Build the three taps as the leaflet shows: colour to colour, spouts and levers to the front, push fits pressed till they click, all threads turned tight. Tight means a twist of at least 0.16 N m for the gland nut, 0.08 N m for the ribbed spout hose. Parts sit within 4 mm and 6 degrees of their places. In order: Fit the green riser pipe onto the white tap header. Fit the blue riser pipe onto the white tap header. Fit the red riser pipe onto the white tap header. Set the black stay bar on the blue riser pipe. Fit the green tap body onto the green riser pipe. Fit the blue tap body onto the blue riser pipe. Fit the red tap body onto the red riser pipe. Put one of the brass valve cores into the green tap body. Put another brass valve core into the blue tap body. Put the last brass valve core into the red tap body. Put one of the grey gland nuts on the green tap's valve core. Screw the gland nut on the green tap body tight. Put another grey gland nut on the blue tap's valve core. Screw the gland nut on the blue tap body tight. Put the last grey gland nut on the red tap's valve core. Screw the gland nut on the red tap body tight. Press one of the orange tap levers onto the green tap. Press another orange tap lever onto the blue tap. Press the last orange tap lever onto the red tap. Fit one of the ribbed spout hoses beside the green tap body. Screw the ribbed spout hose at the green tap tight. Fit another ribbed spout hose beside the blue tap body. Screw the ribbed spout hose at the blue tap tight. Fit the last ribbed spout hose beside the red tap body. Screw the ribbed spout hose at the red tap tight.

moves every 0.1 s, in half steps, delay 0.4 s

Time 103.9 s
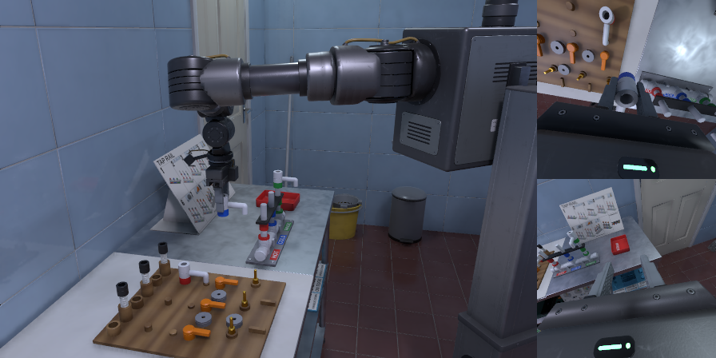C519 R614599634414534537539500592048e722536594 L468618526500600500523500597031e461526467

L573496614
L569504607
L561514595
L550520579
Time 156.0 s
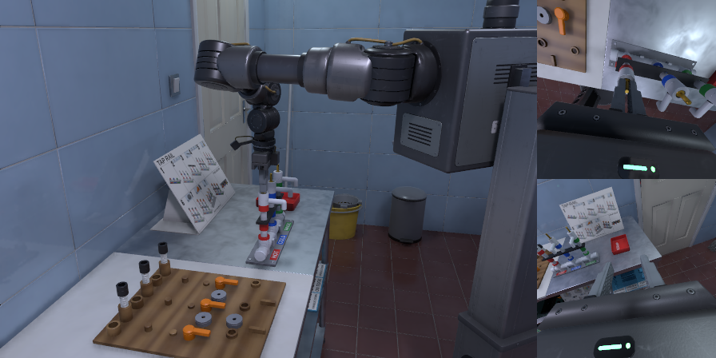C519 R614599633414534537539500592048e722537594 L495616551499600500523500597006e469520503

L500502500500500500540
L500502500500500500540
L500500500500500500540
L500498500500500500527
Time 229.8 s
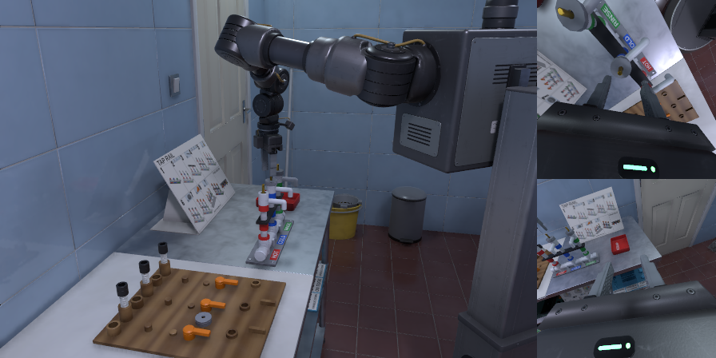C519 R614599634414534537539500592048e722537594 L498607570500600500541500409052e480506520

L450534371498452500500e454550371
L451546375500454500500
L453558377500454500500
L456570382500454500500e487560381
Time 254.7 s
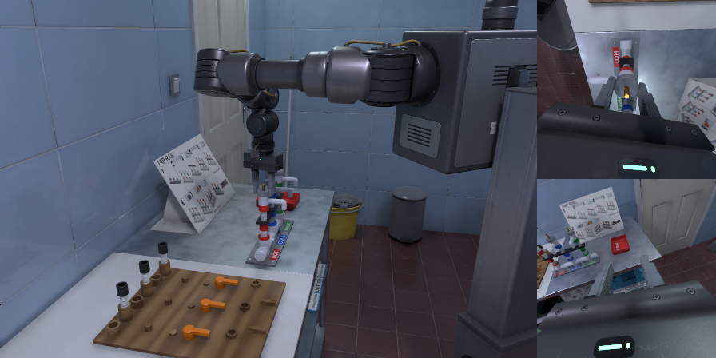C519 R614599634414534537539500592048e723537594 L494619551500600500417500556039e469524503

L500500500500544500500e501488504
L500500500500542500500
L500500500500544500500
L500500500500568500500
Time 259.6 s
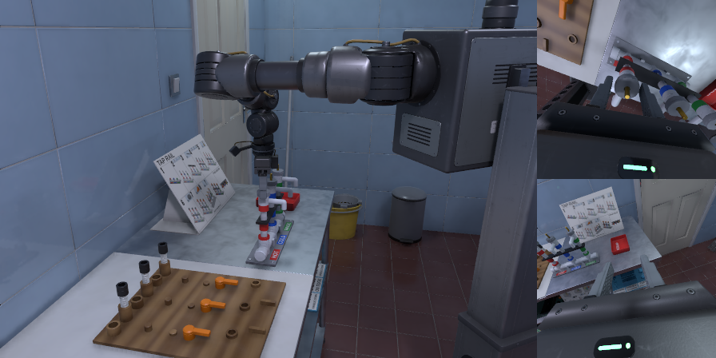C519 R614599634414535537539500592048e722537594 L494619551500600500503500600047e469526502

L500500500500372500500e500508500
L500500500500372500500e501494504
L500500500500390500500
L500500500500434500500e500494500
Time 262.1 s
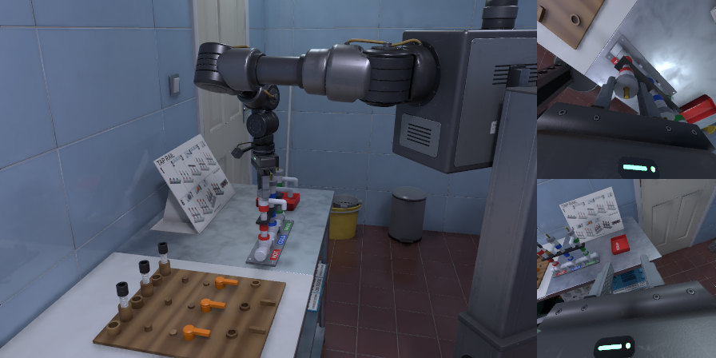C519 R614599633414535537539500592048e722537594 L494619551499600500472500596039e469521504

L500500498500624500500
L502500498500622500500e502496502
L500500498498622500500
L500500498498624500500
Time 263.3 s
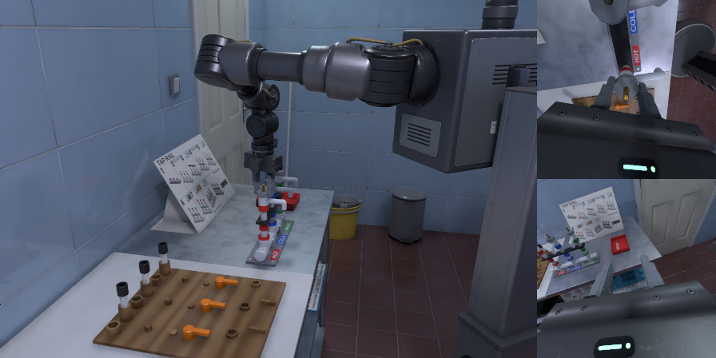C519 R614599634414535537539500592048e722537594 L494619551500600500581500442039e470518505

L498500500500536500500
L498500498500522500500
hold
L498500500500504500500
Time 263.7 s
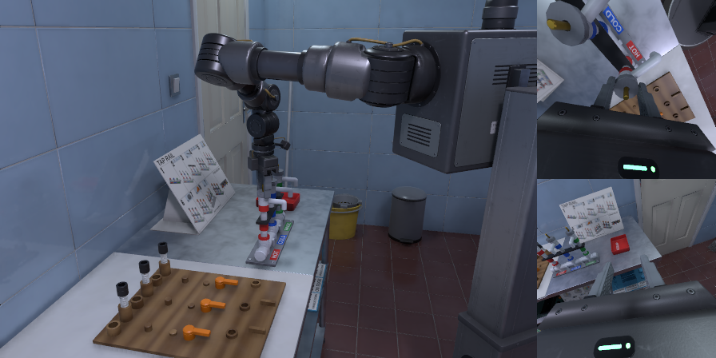C519 R614599634414535537539500592048e722537594 L495619551500600500542500409039e470517505

hold
hold
L500500498500500502513
hold
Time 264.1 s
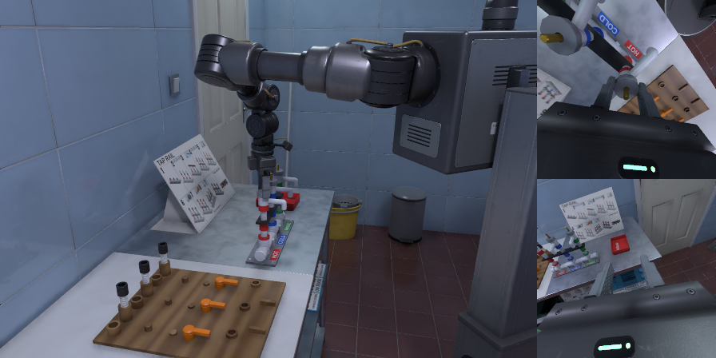C519 R614599634414534537539500592048e723537594 L495619551501600500527500404039e470518505

L498500500500502500500
hold
L500498500
L502488500
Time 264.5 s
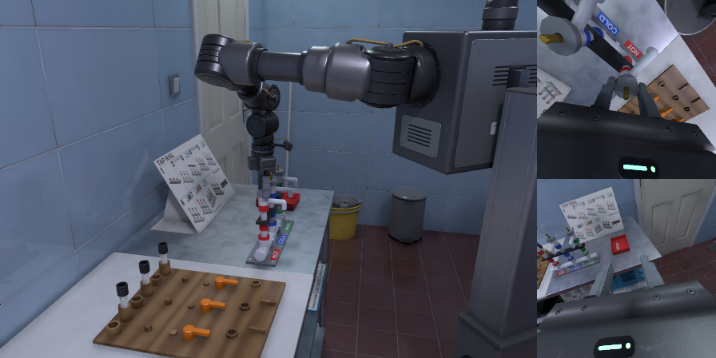C519 R614599634414534537539500592048e723537594 L495619551500600500527500404040e470518505

L500476500500498500500
L497466495500490500500
L491464486500476500500
L484466472500458500500
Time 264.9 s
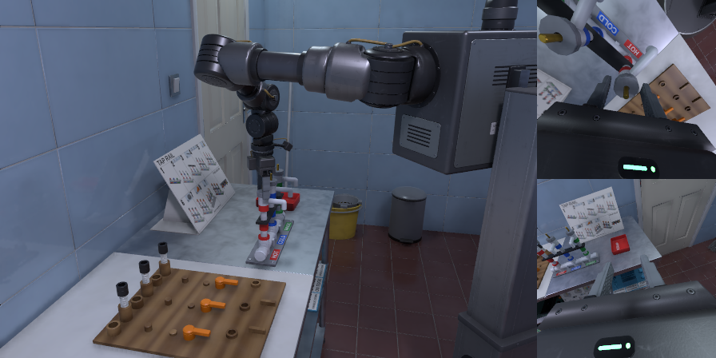C519 R614599633414535537539500592048e723537594 L494619551500600500526500403052e470518505

L476472462500440500500
L468490450500422500500
L462512441500404500500
L457534433498394500500
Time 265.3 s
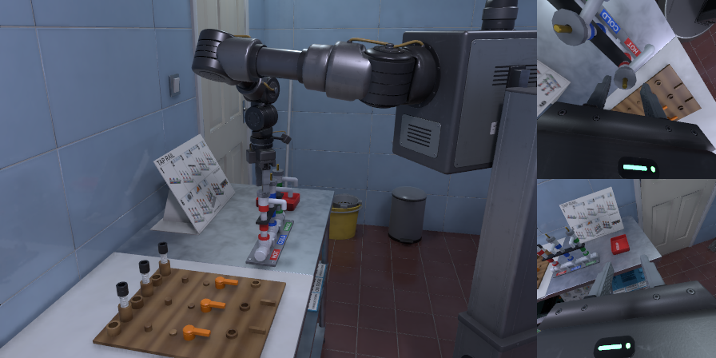C519 R614599634414534537539500592048e723537594 L494614550500600500532500405052e469515502

L456550431498390500500e481530435
L454564431500388500500
L456574431500388502500
L454586429498386502500
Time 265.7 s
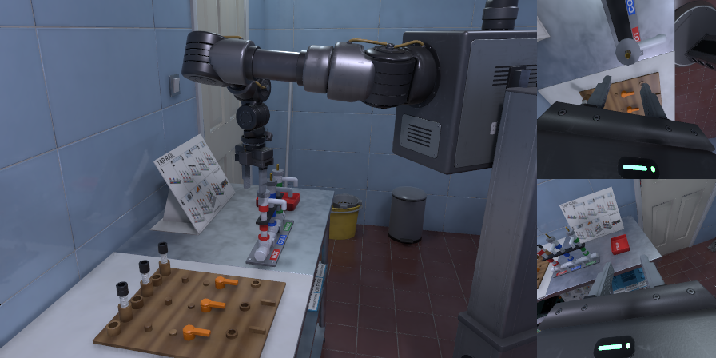C519 R614599634414534537539500592048e723537594 L487612539500600500580500440052e465515491

L456594431500386500500
L455600433500386500500
L456606431500388500500
L460598438500400502500e503540478
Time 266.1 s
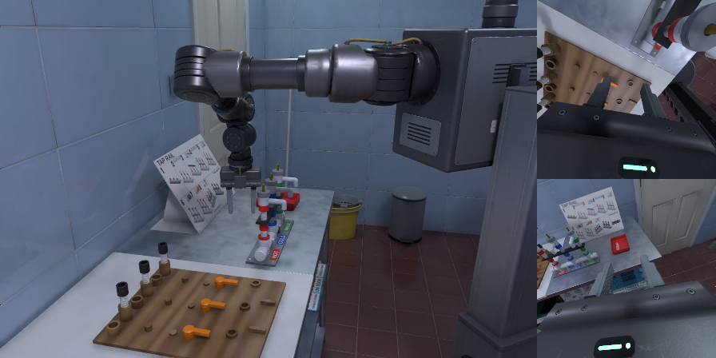C519 R614599633414535537539500592048e722536594 L478625526500600500599500511052e462522478

L467586446500414502500
L474566460500432502500
L482548471502450500500
L489526485502472500500
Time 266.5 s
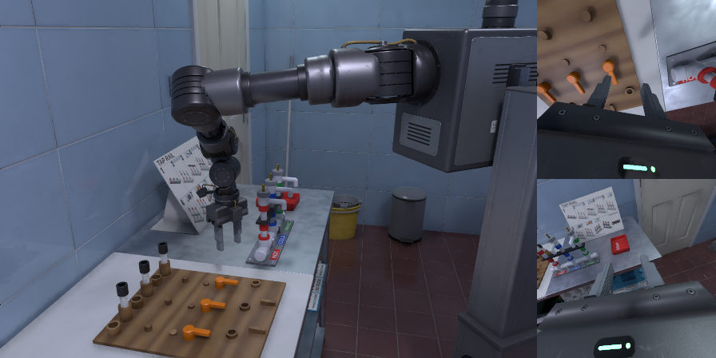C519 R614599633414535537539500592048e722536594 L470642514501600499570500571052e462533469

L495510493
hold
hold
L502500500500500500500
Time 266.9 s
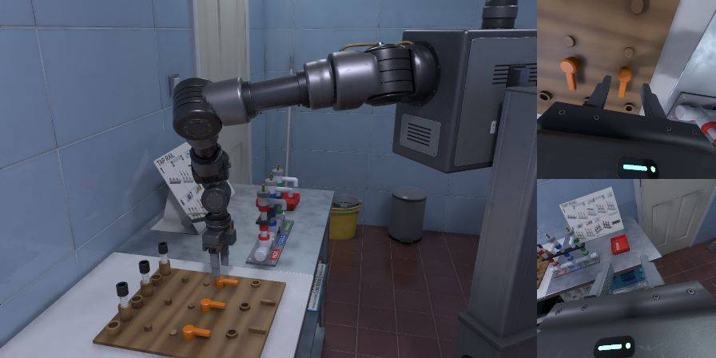C519 R614599634414535537539500592048e722537594 L465657505501600499526500597052e462539467

hold
hold
hold
L500506500500500500490
L500514500
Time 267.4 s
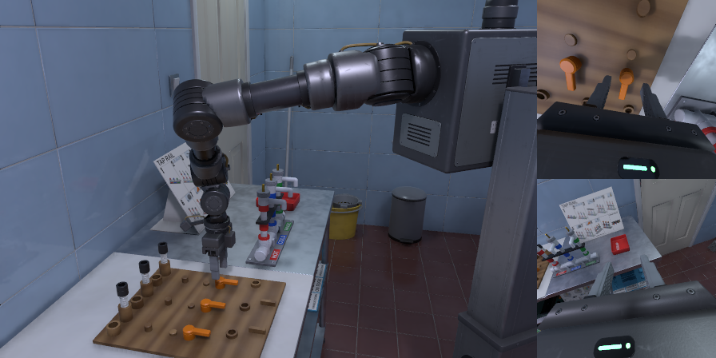C519 R614599634414535537539500592048e722537594 L464658504500600500524500597052e462540466

L500524500
L500530500
L500534500
L500532500
L500526500
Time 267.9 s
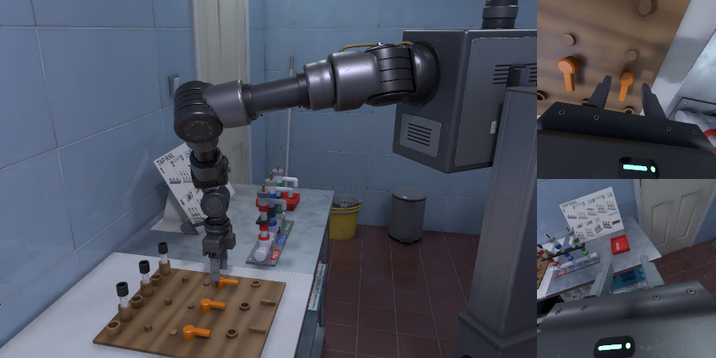C519 R614599633414535537539500592048e722537594 L464659504501600500524500597051e463540467

L500520500502498502500
hold
L500504500
hold
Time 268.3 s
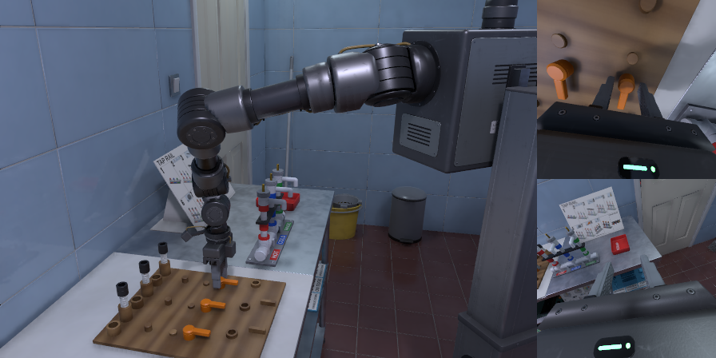C519 R614599634414535537539500592048e722537594 L464666505501600500524500597042e464544470

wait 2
L500500500500500500460
L500500500500500500460
L500500500500500500461
hold
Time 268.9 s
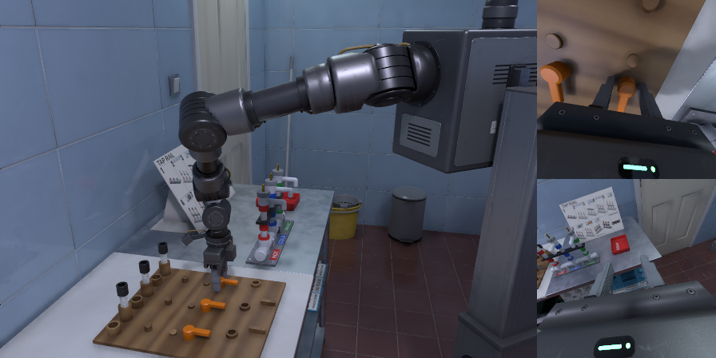C519 R614599634414535537539500592048e722537594 L464668504500600500523500597042e464546471

hold
hold
L500490500
L500476500
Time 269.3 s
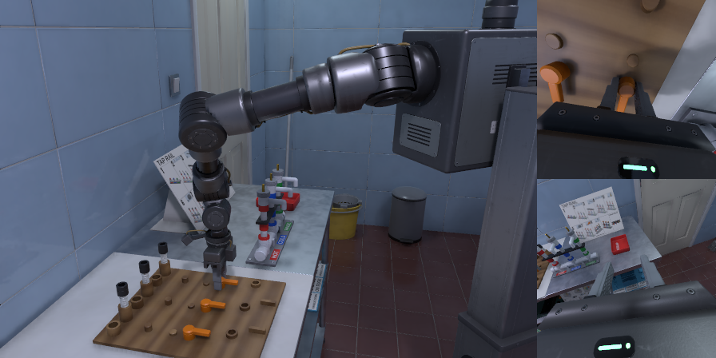C519 R614599634414535537539500592048e722537594 L464668505500600500523500597027e464546471

L500454502
L501436504
L503416515e490450481
L506402530
L507396551
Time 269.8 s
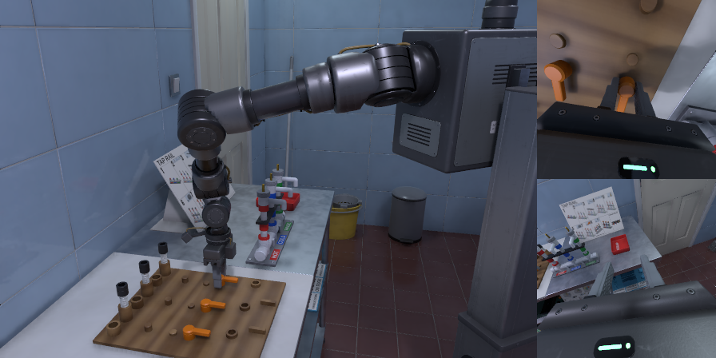C519 R614599634414535537539500592048e722537594 L464665505500600500523500597027e464545470

L512400568
L514406587
L514412603
L515416612
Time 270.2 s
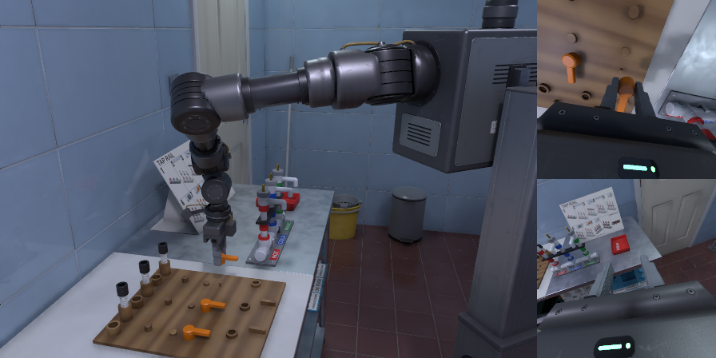C519 R614599633414534537539500592048e722537594 L465648509499600501523500597027e462536465

L518416614
L520418615e516462598
L522420615e522460599
L528426615e533458603
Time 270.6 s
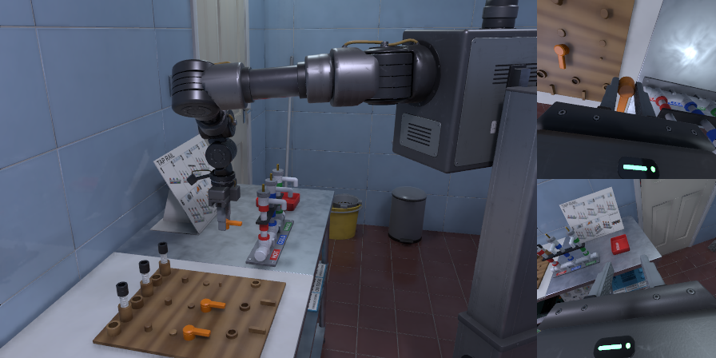C519 R614599633414534537539500592048e722537594 L467632523500600500523500597027e461529472

L536430618e542448607
L544442618e552454611
L552452618500500500500e563456614
L565466614e570466609
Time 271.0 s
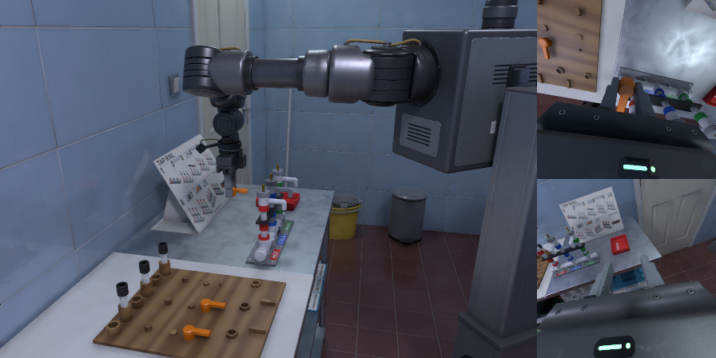C519 R614599634414535537539500592048e722537594 L471614548500600500523500597027e464522490

L574482612
L581496606
L585508598
L580518585
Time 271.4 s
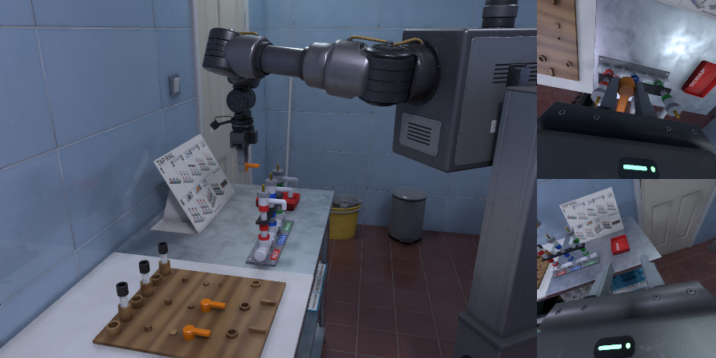C519 R614599634414534537539500592048e722536594 L480603571500600500523500597027e474513512

L569522570
L554520553
L537518535
L520512519
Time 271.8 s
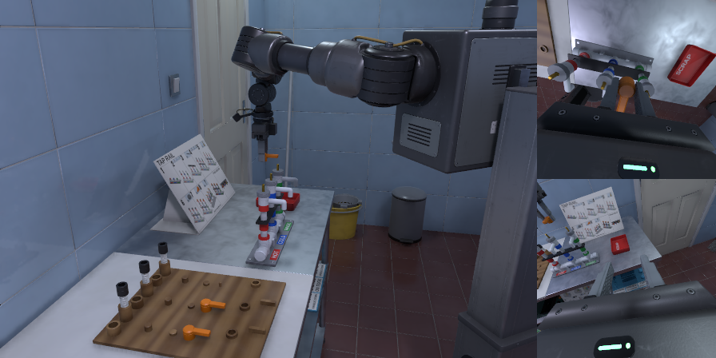C519 R614599634414535537539500592048e722537594 L496603592500600499523501597027e490513532

L508506508
hold
hold
hold
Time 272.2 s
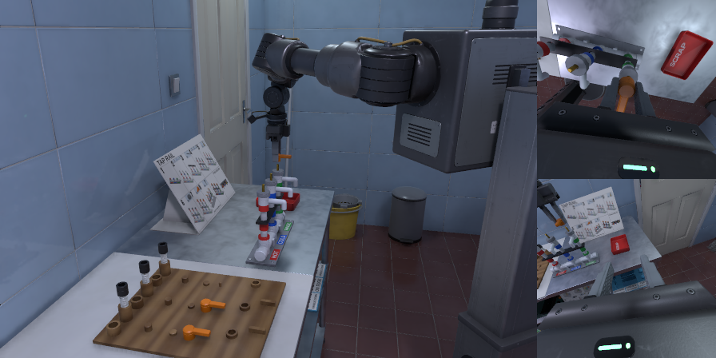C519 R614599634414535537539500592048e722537594 L506607602500600500523500597027e503517543

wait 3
L500502498
L500506498500498500500
L500512500
L500514500
L500514500
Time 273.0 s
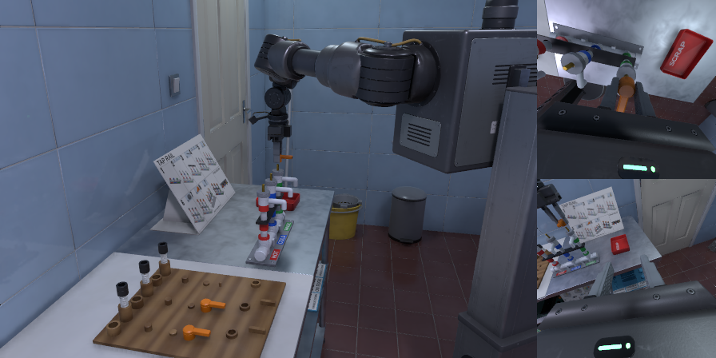C519 R614599634414535537539500592048e722537594 L506607602500600500523500597027e504518544

L500512500
L500512500
L500512500
L500512500
